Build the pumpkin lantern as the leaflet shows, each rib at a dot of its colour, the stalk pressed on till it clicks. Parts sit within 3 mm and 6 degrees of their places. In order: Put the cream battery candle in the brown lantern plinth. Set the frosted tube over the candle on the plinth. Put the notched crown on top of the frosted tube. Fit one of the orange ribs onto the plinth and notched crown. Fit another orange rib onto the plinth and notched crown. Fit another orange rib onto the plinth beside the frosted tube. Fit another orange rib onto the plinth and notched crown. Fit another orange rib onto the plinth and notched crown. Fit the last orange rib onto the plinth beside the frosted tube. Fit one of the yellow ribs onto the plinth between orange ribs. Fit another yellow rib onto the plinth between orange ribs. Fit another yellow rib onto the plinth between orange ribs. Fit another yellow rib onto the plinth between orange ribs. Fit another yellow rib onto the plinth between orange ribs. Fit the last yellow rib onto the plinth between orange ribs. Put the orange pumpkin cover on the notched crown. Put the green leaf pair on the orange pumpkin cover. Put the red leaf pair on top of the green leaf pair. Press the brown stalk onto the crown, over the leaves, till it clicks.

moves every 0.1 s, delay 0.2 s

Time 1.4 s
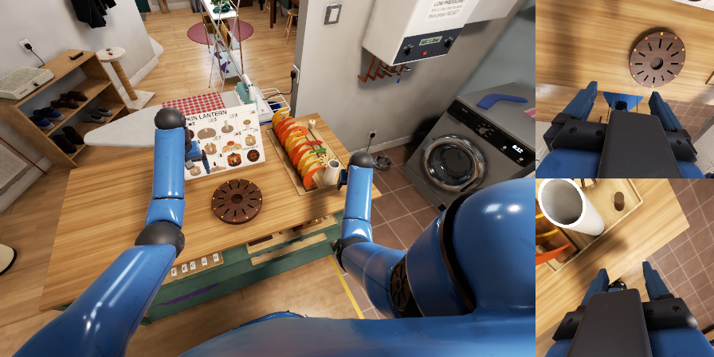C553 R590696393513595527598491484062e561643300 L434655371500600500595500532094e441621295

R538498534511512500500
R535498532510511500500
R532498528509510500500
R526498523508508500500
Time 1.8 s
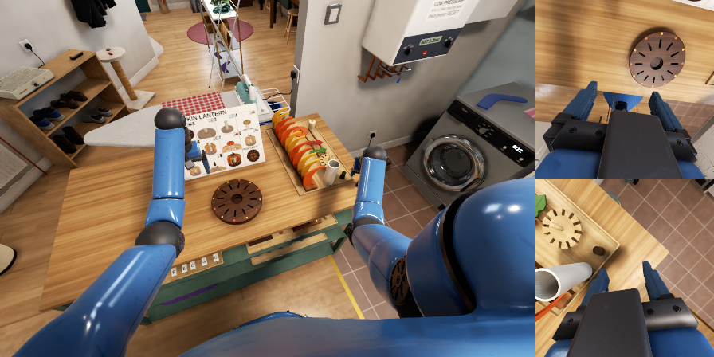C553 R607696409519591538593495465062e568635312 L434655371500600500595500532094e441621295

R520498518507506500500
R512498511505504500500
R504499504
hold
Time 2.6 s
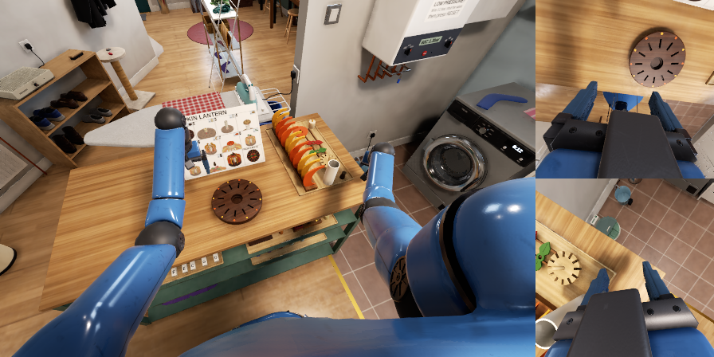C553 R616695418523587545589500455062e573628319 L434655371500600500595500532094e441621295

B503483514
B505474520
B508467526
B510460532
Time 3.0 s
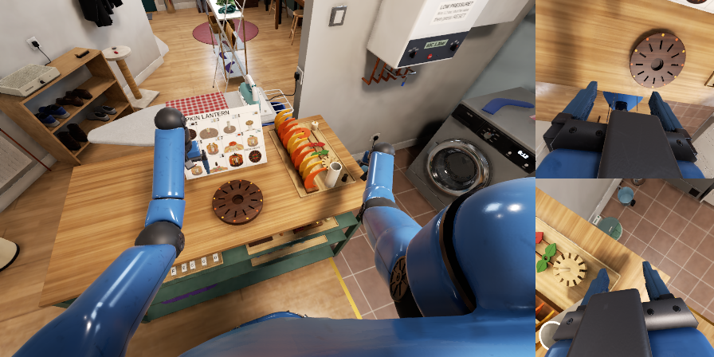C552 R616694418523586545589500455062e575628320 L434655371501600500595499532094e442621296

B511454537
B513449542
B514446546
R500500500 B515442548
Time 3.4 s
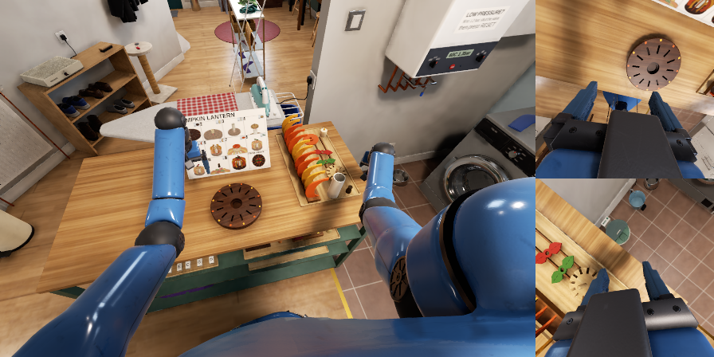C552 R616695418523587545589500455062e573628319 L434655371500600500595500532094e441621295

B515440549
B516439550
B516440550
B516441549
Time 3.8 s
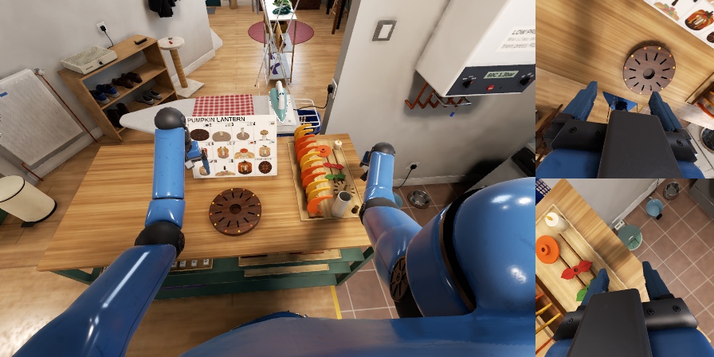C552 R616695418523587545589500455062e573628319 L434655371500600500595500532094e441621295

B514443547
B513446544
B512452540
B511458535
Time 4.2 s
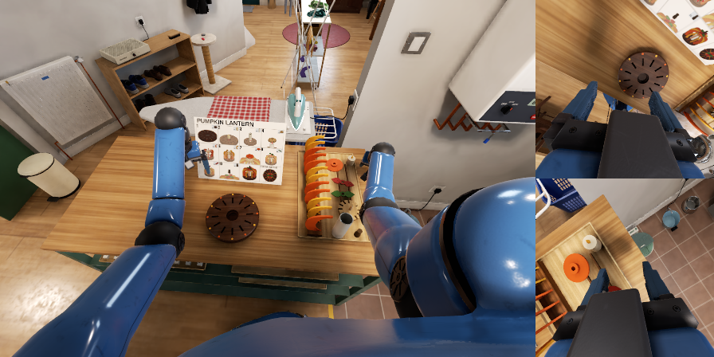C553 R616695417523587544589500455062e573628318 L433655370500600500595500532094e440621294

B509464530
B507470524
B505478518
B503487511
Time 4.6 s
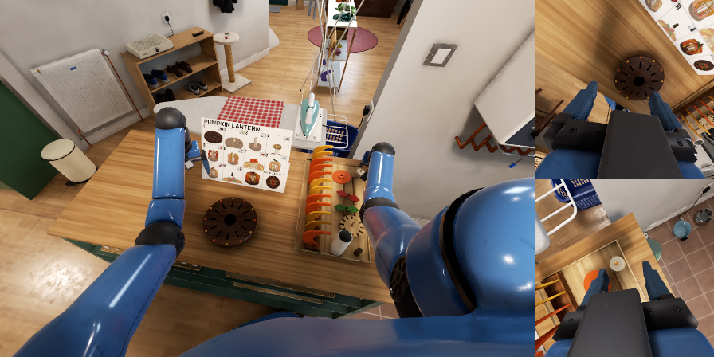C553 R616695417523587544589500455062e573628318 L433655370500600500595500532094e440621294

hold
hold
hold
hold
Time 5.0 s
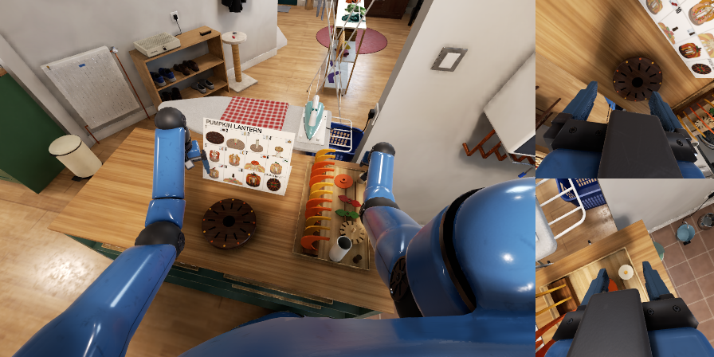C553 R616695417523587544589500455062e573628318 L433655370500600500595500532094e440621294

hold
hold
hold
R500505500e500505500 L500505500e500505500
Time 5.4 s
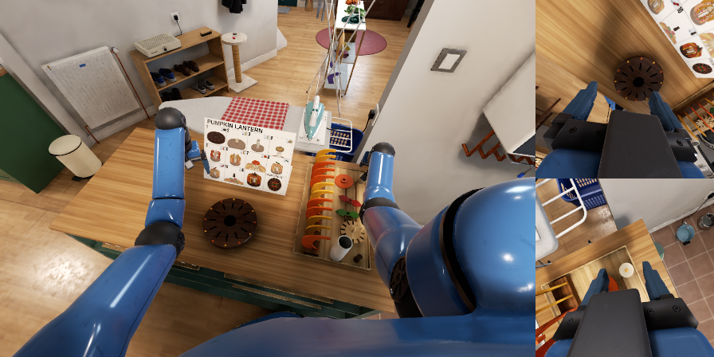C553 R616695417523587545589500455062e573628319 L434655371500600500595500532094e441621295

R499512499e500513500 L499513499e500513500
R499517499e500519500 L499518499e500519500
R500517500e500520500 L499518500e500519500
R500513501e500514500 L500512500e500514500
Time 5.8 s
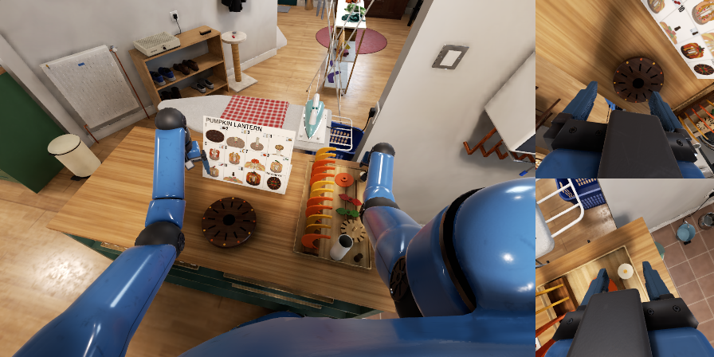C552 R616695417523587545589500455062e573628319 L434655371500600500595500532094e441621295

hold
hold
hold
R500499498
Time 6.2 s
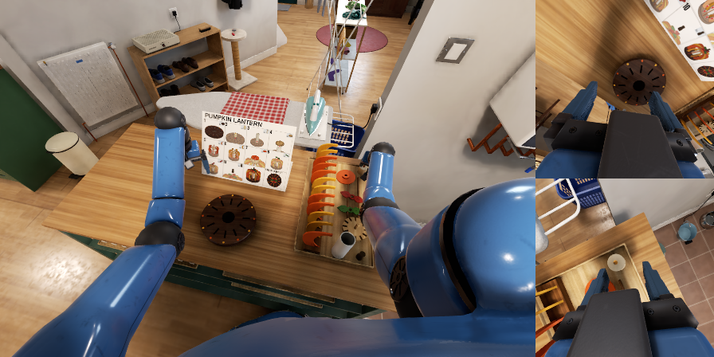C553 R616695417523587545589500455062e573628318 L434655370500600500595500532094e441621295

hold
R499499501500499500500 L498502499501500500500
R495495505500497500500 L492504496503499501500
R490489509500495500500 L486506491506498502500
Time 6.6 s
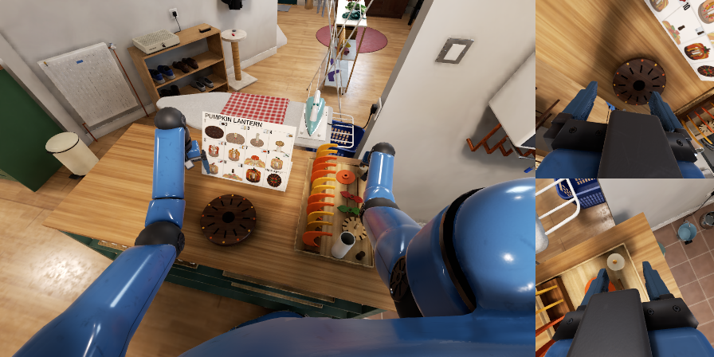C552 R616695418522587545590500456062e573628319 L433655370500600501595500532094e441621295

R487485512500493500500 L480508486508497503500
R485483513500492500500 L474509481508497503500
R484482513500491500500 L470508476508497503500
R485483512500491500500 L469507473507496503500
